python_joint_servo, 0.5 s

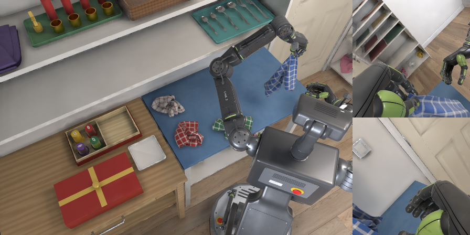R joints 64 50 -75 107 54 -11 100, 529 -26 999, 0 97 -24, 100 0 1, 30, tips 15 24 124, 21 69 125, 4 70 125, -12 70 121, -28 72 109. L joints 113 36 -72 81 105 -82 1, 513 108 1216, 5 -5 -100, -62 78 -7, 0, tips 18 -49 122, 21 -63 125, 4 -46 125, -12 -51 121, -28 -53 110. Torso joints 374. Base. Camera -578 204 2206, 49 24 -84, 39 -92 -4
right.servo_j([1.110, 0.866, -1.310, 1.872, 0.946, -0.188, 1.740])
right.gripper.move(0.030)
right.move_thumb(0.015, 0.024, 0.124)
right.move_index(0.021, 0.069, 0.125)
right.move_middle(0.004, 0.070, 0.125)
right.move_ring(-0.012, 0.070, 0.121)
right.move_little(-0.028, 0.072, 0.109)
left.servo_j([1.965, 0.632, -1.256, 1.419, 1.826, -1.428, 0.018])
left.gripper.move(0.000)
left.move_thumb(0.018, -0.049, 0.122)
left.move_index(0.021, -0.063, 0.125)
left.move_middle(0.004, -0.046, 0.125)
left.move_ring(-0.012, -0.051, 0.121)
left.move_little(-0.028, -0.053, 0.110)
torso.move(0.374)
base.move(0.000, 0.000, 0.000)

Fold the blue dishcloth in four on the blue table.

right.servo_j([1.109, 0.866, -1.310, 1.871, 0.944, -0.187, 1.739])
right.move_index(0.021, 0.070, 0.125)
right.move_little(-0.027, 0.071, 0.109)
left.servo_j([1.910, 0.565, -1.181, 1.264, 1.974, -1.533, -0.348])
left.move_thumb(0.016, -0.054, 0.120)
left.move_index(0.021, -0.060, 0.124)
left.move_middle(0.004, -0.044, 0.123)
torso.move(0.375)
